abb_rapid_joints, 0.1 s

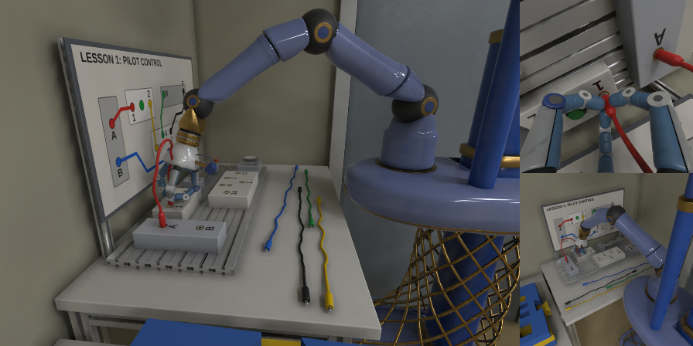R joints -21 53 -10 73 29 37 -43, 686 204 77, 28 24 -93, 73 57 37, 12, tips 0 -12 130, 14 5 132, -14 6 132. Torso joints 537. Base. Camera 375 848 378, 12 -94 -32, -99 -12 -1
MoveAbsJ [-20.7,53.2,-10.4,73.3,28.9,37.2,-43.0], vmax, fine, tool0;
g_MoveTo 11.7;
Set_thumb [0.0,-11.6,130.1];
Set_index [14.0,4.8,132.0];
Set_middle [-13.8,6.0,131.9];
Set_torso [536.7];
Set_base [0.0,0.0,0.0];

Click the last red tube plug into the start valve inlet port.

MoveAbsJ [-20.7,53.4,-10.4,73.1,28.9,37.2,-43.0], vmax, fine, tool0;
g_MoveTo 16.4;
Set_thumb [0.0,-14.1,130.1];
Set_index [16.0,6.8,132.0];
Set_middle [-15.8,8.0,131.9];
Set_base [0.1,0.0,0.0];
